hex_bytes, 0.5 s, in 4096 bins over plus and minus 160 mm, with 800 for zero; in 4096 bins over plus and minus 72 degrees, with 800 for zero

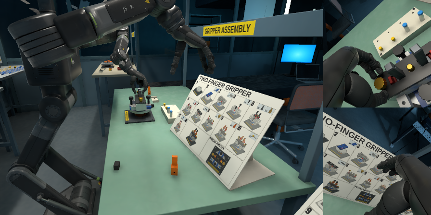R 93 101 607, 0 100 0, 98 0 20, 96, tips 15 -12 123, 21 106 124, 4 106 125, -13 107 122, -28 104 102. L -131 297 1055, 0 100 -1, -99 0 -17, 31, tips 15 -23 124, 24 -68 125, 6 -69 124, -10 -41 59, -22 -41 54. Base. Camera 429, 0 35 94, 100 0 0

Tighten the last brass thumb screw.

7FF8008008008008000008008008008008008008008008008008008008008008007FA8077FC802802413D1F7FF78D80C7F985680D80084F80B80280484080A806830800800800
